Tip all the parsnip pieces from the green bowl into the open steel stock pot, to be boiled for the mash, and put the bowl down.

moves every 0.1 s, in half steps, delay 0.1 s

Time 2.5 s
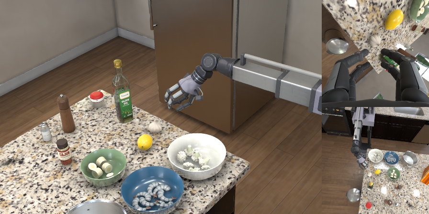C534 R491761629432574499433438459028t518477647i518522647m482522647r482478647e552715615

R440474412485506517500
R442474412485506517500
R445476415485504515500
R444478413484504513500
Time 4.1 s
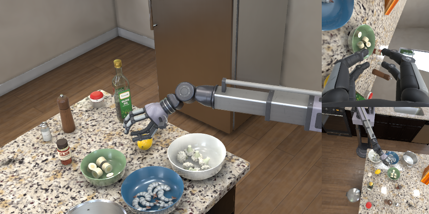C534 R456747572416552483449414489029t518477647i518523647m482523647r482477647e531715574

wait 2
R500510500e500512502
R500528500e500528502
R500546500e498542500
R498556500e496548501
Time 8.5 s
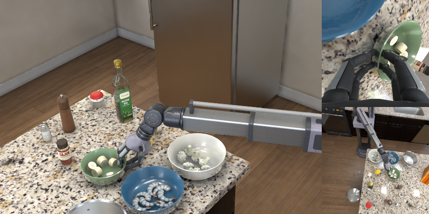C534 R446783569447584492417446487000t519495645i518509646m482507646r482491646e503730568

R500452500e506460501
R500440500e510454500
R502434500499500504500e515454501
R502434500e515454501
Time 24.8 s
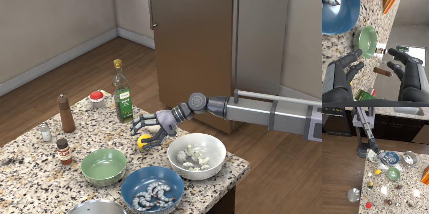C534 R463752572411544486456410493059t519462647i518538646m482538646r482462646e541725572

done
